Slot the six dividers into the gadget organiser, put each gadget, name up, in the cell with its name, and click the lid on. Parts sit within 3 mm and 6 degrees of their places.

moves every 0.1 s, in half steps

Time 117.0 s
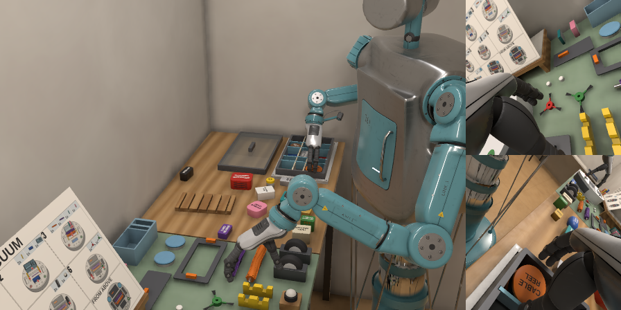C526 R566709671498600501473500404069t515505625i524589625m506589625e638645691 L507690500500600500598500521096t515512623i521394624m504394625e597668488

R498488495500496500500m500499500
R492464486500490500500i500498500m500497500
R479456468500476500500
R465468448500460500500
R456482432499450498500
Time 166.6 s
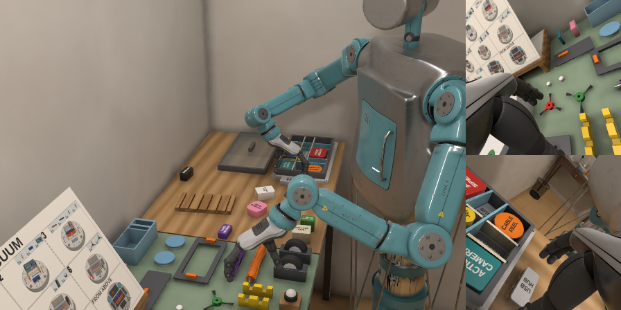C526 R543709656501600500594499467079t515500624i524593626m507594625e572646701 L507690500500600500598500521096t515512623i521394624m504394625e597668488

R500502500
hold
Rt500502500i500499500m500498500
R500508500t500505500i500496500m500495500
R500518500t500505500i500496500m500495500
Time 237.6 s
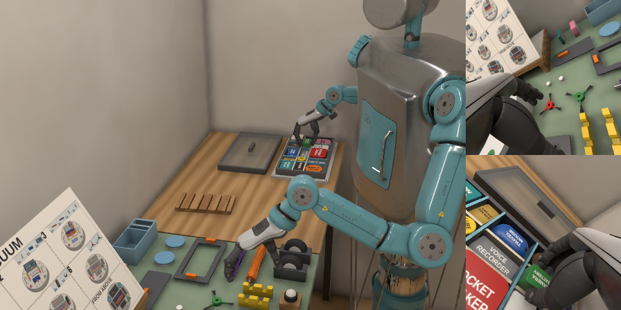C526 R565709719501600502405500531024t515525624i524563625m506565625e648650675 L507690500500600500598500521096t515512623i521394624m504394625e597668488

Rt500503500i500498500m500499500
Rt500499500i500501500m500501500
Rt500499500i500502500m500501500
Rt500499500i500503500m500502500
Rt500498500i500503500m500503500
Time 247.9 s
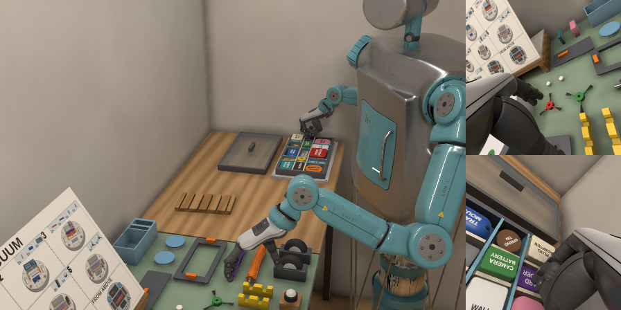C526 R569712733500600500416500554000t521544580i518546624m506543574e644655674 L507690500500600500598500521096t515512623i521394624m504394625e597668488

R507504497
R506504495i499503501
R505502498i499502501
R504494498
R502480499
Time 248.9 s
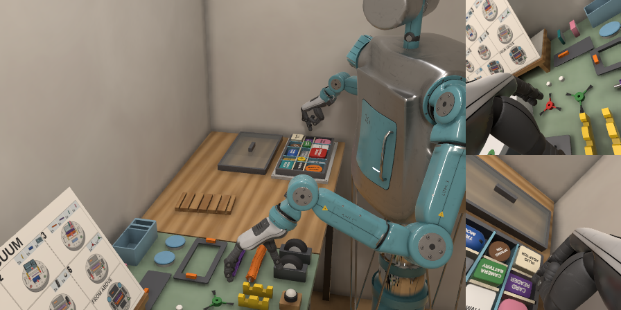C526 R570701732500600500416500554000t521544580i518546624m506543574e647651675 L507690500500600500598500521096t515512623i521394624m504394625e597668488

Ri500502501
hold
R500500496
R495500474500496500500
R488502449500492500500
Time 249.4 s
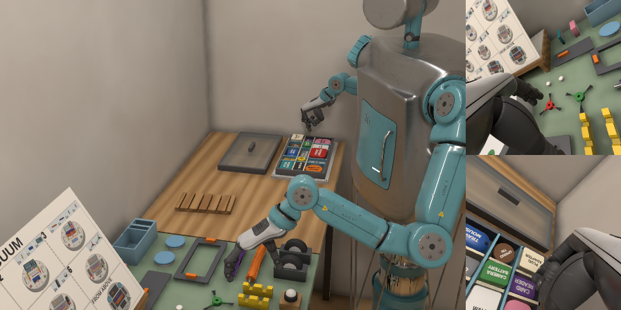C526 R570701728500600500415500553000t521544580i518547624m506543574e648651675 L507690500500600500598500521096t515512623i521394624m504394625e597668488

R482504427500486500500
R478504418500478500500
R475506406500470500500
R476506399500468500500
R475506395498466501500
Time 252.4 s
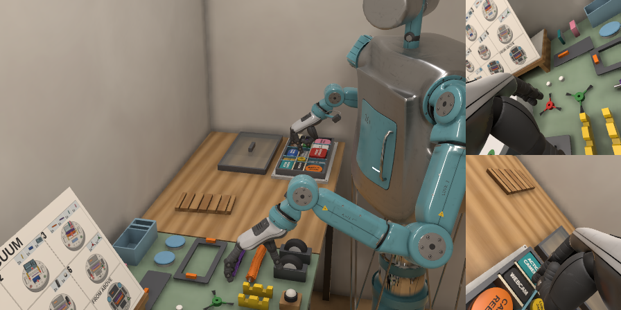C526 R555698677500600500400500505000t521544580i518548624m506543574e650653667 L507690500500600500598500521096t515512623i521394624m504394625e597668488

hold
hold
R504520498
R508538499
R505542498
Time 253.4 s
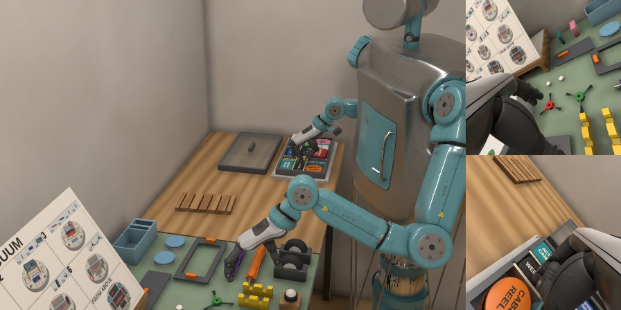C526 R556710676500600500400500505000t521544580i518547624m506543574e650655663 L507690500500600500598500521096t515512623i521394624m504394625e597668488

hold
R501506502
R498506501i499502501
R496506500
R494504501
R494504501e494498511
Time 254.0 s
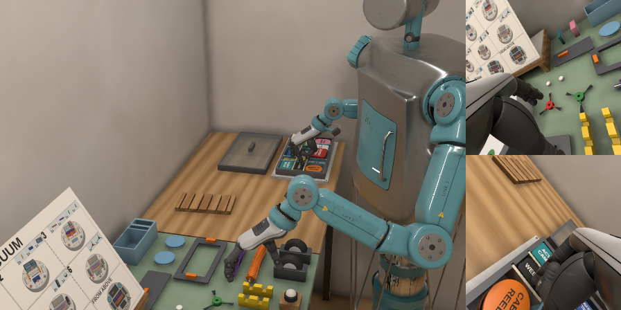C526 R555710676500600500400500505000t521544580i518545623m506543574e650655664 L507690500500600500598500521096t515512623i521394624m504394625e597668488

R496498500e497492519
R498492501e502488519
R498478501i499505501e503488516
R500462500i500502501
R502450499
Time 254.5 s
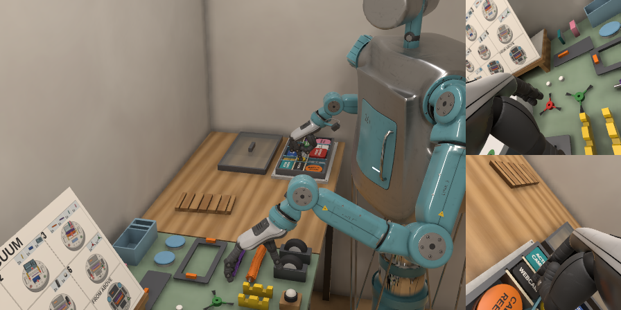C526 R555704676500600500400500505000t521544580i517548625m506543574e650653668 L507690500500600500598500521096t515512623i521394624m504394625e597668488

R500446500i500501500
R500464500
hold
hold
hold
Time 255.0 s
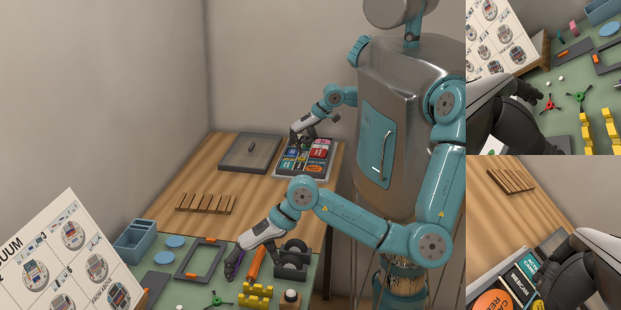C526 R555698676500600500400500505000t521544580i517548624m506543574e650651670 L507690500500600500598500521096t515512623i521394624m504394625e597668488

R506504528500504500500
R515506557500510500500
R519508575500522500500
R522510582500530500500
R524512588500536500500
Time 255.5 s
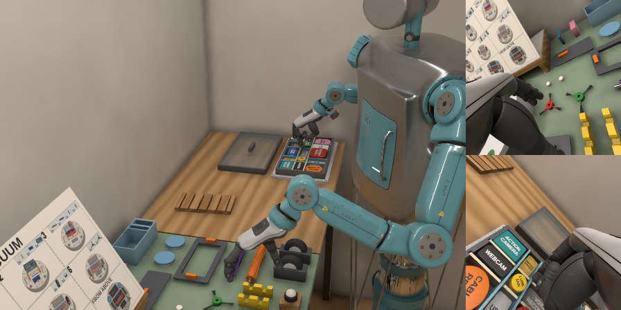C526 R559700693500600500403500522000t521544580i517548624m506543574e652648671 L507690500500600500598500521096t515512623i521394624m504394625e597668488

R526512591500538500500
R524512592501540502500
R523510590502538499500
R522510578502530499500
R516508561502522499500
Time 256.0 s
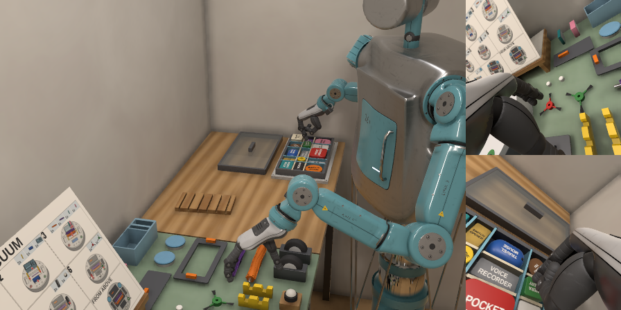C526 R565703715500600499414500552000t521544580i517548624m506543574e650650671 L507690500500600500598500521096t515512623i521394624m504394625e597668488

R512510545
R508512532
R505518515
R502522504
R500520500
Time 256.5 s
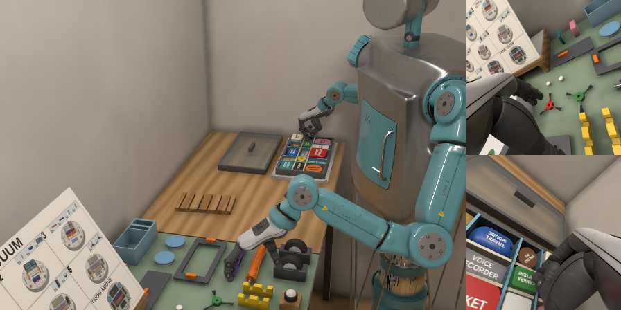C526 R567707721500600500416500554000t521544580i517548624m506543574e649651672 L507690500500600500598500521096t515512623i521394624m504394625e597668488

R500514500
Ri499503501
hold
R505506498
R509506496i499503501
R512506497
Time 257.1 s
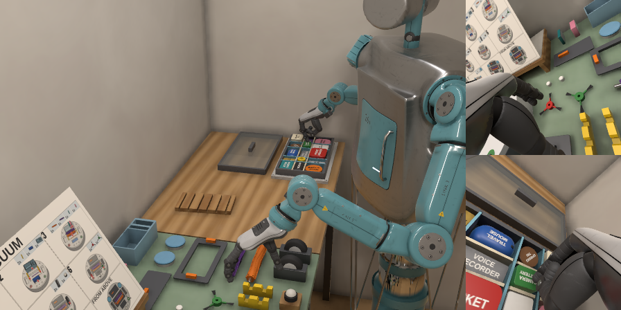C526 R567708721500600500416500554000t521544580i517549625m506543574e649651671 L507690500500600500598500521096t515512623i521394624m504394625e597668488

R512506497i500502501
R508502499
R505498498i500499500
R501498487i500496499
R497500475i500496498
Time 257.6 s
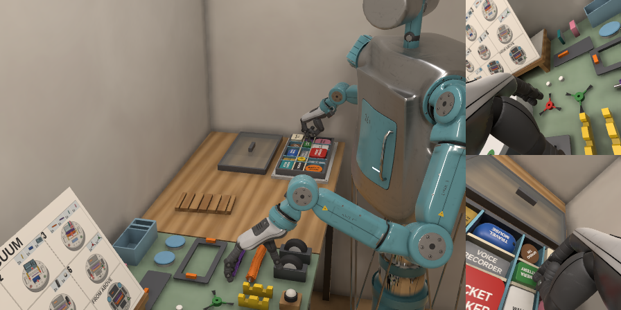C526 R569707719500600500416500554000t521544580i517549625m506543574e650651670 L507690500500600500598500521096t515512623i521394624m504394625e597668488

R497504479i500498499
R499508492
Ri500499500
R500506500i500501501
R499506503i500500501
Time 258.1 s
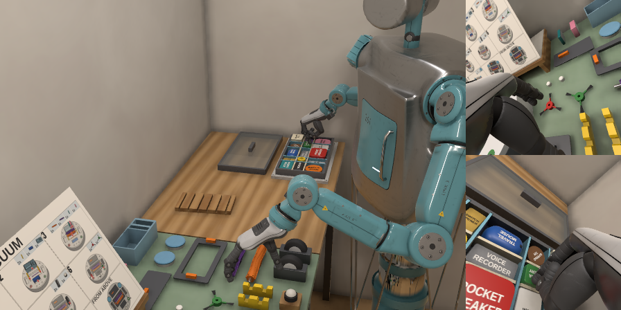C526 R568708717500600500416500554000t521544580i518545624m506543574e651652668 L507690500500600500598500521096t515512623i521394624m504394625e597668488

R497506503i500502501
R495504504i499504501
R497504503i499503501
R497498503i499504502
R499492503i499505502
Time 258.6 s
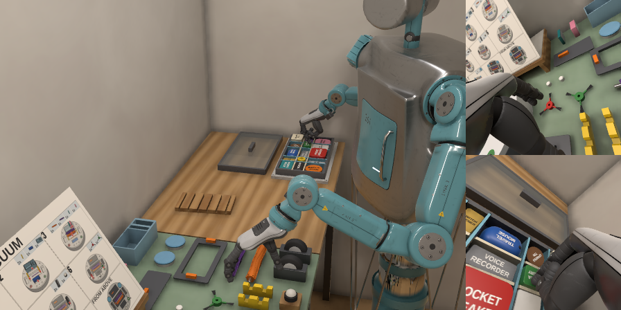C526 R567708717500600500416500554000t521544580i518545623m506543574e650652669 L507690500500600500598500521096t515512623i521394624m504394625e597668488

R501478502i499504501
R500462500
R500450500
R500446500i500502501
R500464500i500502501
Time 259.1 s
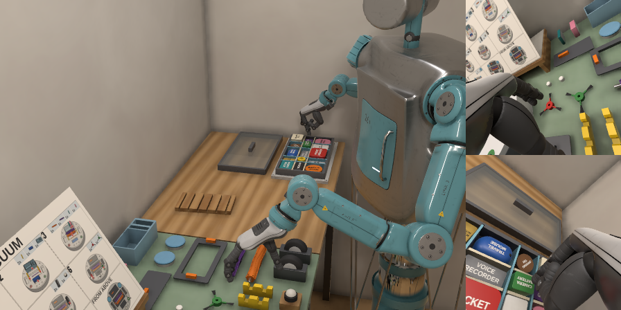C526 R567698718500600500416500554000t521544580i517546624m506543574e652648672 L507690500500600500598500521096t515512623i521394624m504394625e597668488

hold
hold
hold
Rt500501502i499503501m500500501
Rt499498518i499517504m499501512
Rt497481538i501532504m498514534
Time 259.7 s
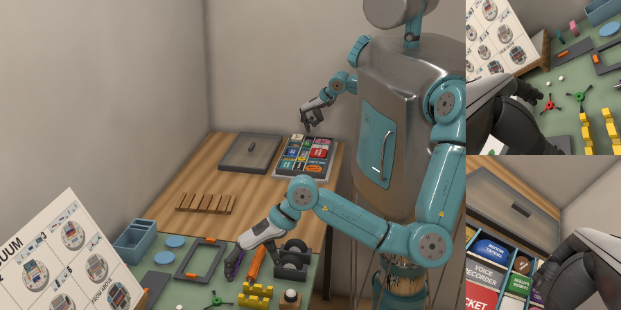C526 R567696718500600500416500554000t521544582i517550625m506543575e652647672 L507690500500600500598500521096t515512623i521394624m504394625e597668488

Rt496458540i504543501m499537546
Rt496448524i505541496m501557536
Rt498463507i506528495m502549516
Rt499482498i504515496
Rt500493498m501511499
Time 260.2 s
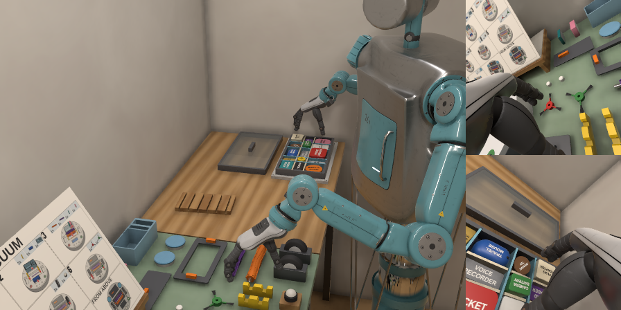C526 R567696718500600500416500554092t516493624i522599626m506600626e652647672 L507690500500600500598500521096t515512623i521394624m504394625e597668488

Ri501506498m500504500
hold
R498500501t499505501i500501500m500498500
R478502501t499513501i500494500m500492500
R455504503500498500500t500517501i500490500m500488500
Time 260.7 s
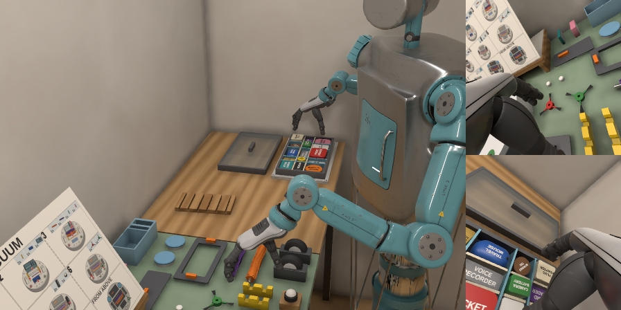C526 R566696718500600500416500554093t515494624i523601626m506603625e651648673 L507690500500600500598500521096t515512623i521394624m504394625e597668488

R436506505501494502500t500514500i500490499m500488500
R427506503501490502500t500513500i500490499m500488500
R416508503501486502500t500514500i500488500m500488500
R408510504501482502500t500514500i500487500m500488500
R401510505501482502500t500511500i500487500m500488500
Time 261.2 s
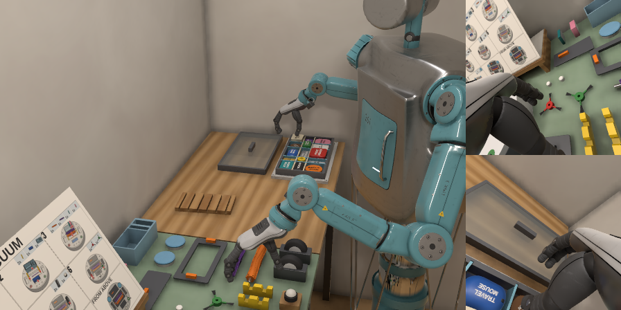C526 R545698719499600500411499545051t515517624i523581625m506584625e636653685 L507690500500600500598500521096t515512623i521394624m504394625e597668488

R401508503502482504500t500502500i500490500m500488500
R401508505502482504500t500501500i500496500m500495500
R406508505501484502500t500501500i500497500m500495500
R418510504501486502500t500506499i500498500m500498499
R434510504502488504500t500499500i501500500m500499500
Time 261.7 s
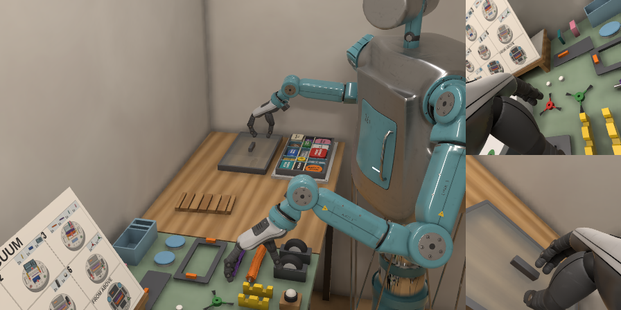C526 R520701720498600501405498531034t515522624i523572625m506572625e615655696 L507690500500600500598500521096t515512623i521394624m504394625e597668488

R454518501t500503500i500498500m500497500
R471526500t501512498i499494499m500493499
R485522500500500500500t500501500i500499500m500499500
Rt500497500
hold
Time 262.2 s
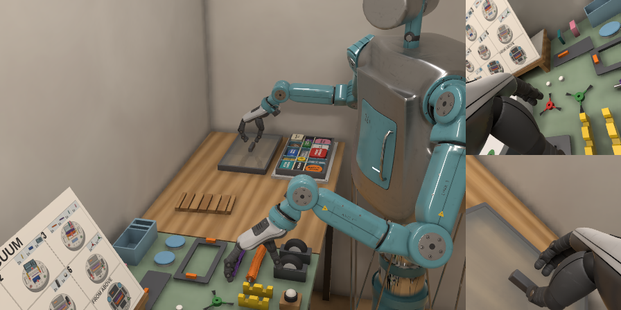C526 R513705721497600501404497528028t515526624i524569625m506569625e608656697 L507690500500600500598500521096t515512623i521394624m504394625e597668488

hold
R502510499t500500501i500499500m500499500
R502522499t500503500i500496500m500495500
R500528500t500504500
R500526500t500505500i500496500m500495500
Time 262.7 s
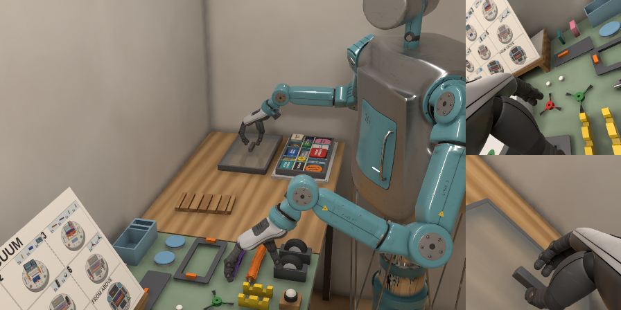C526 R513709720497600501404497528026t515525624i524567625m506567625e608657696 L507690500500600500598500521096t515512623i521394624m504394625e597668488

R500522500i500496500m500495500
R500518500t500503500i500496500m500495500
Rt500504500i500496500m500495500
R500504500t500504500i500495500m500495500
Rt500504500i500495500m500499500
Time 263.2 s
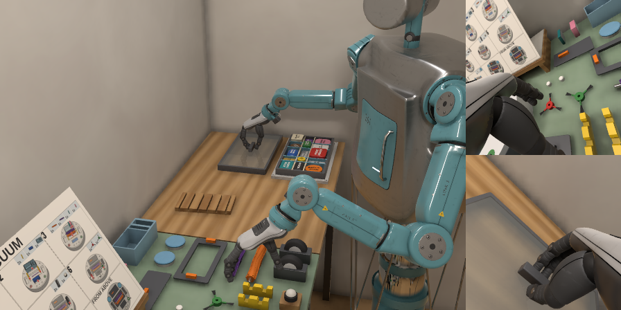C526 R513712720497600501404497528016t515530625i524561625m506561626e607658695 L507690500500600500598500521096t515512623i521394624m504394625e597668488

Rt500505500i500495500
Rt500506500i500501500m500501500
Rt500507500i500501500
Rt500507499
R500502500t500509499
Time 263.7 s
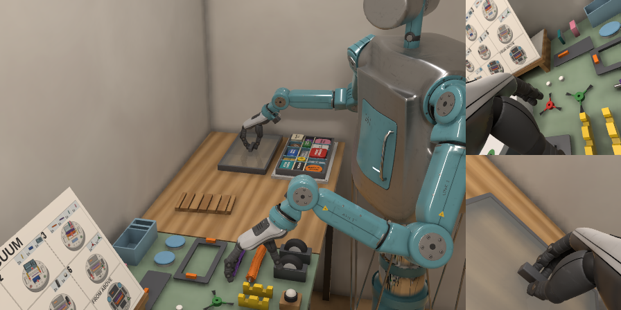C526 R513712720497600501404497528012t515534625i524561626m506561626e607658695 L507690500500600500598500521096t515512623i521394624m504394625e597668488

R500488500t500505499i500498499m500498499
R500470500t501511497i499494498m500494498
R503452501t502518493i498489496m499490495
R510440498t502525489i497486495m499487494
R535442486
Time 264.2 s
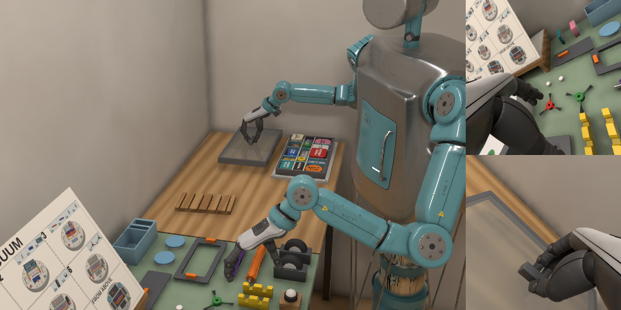C526 R514704720497600501404497528008t515537625i524560625m506560625e609655697 L507690500500600500598500521096t515512623i521394624m504394625e597668488

R565452475
R589472469
R599486466
R603496465
R603498465
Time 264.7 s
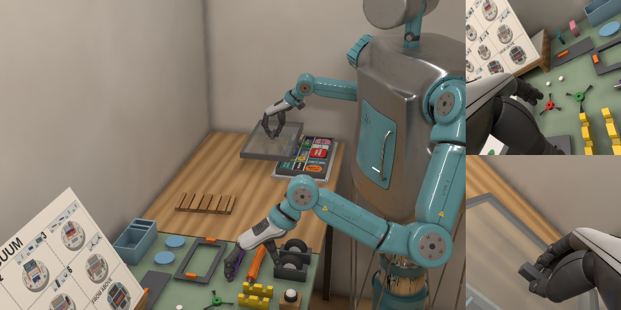C526 R536697712497600501404496528008t515537625i523560625m506560625e631653689 L507690500500600500598500521096t515512623i521394624m504394625e597668488

R601500465e593480438
R597502467e585474435
R583504471e572472441
R568508476
R547520483
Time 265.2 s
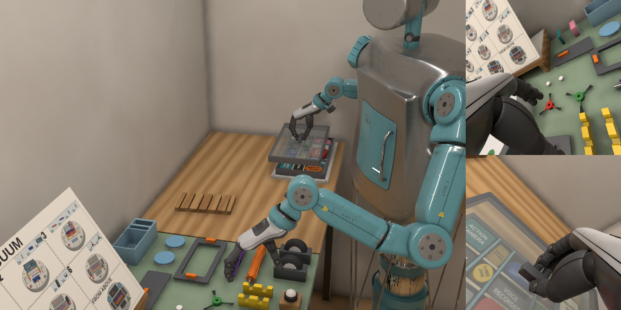C526 R560698704496600501404496528008t515537624i523560625m506560625e652646673 L507690500500600500598500521096t515512623i521394624m504394625e597668488

R527526488
R511520495
hold
R500500500
hold
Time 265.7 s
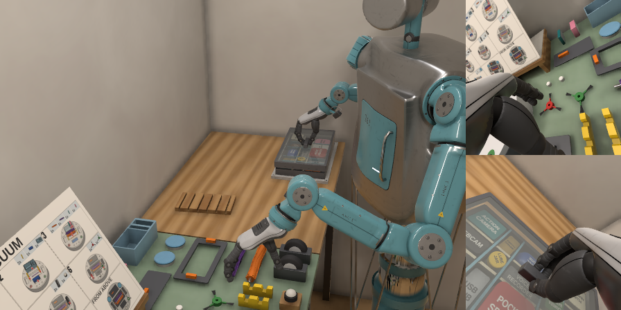C526 R563702703497600501404497528008t515537624i523560625m506560625e654646670 L507690500500600500598500521096t515512623i521394624m504394625e597668488

hold
R502502499
R501506497501502502500
R501508497
R502508499
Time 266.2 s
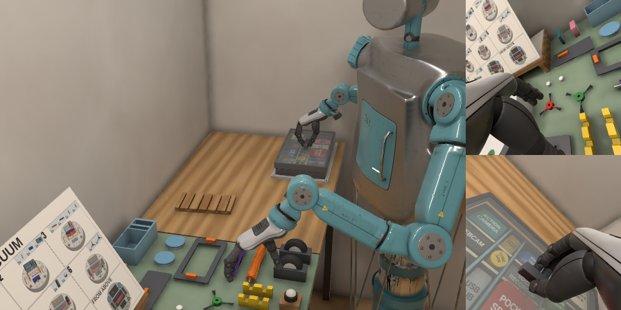C526 R563703702496600501404496529008t515537624i523560625m506560625e654647669 L507690500500600500598500521096t515512623i521394624m504394625e597668488

R501508502
R500506500
hold
R500500500
hold
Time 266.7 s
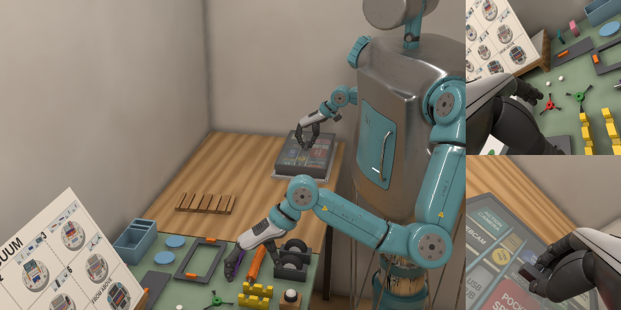C526 R564705702496600501404496529008t515537624i523560625m506560625e654647668 L507690500500600500598500521096t515512623i521394624m504394625e597668488

hold
R500502500
R500506500
R500508500
R502512499
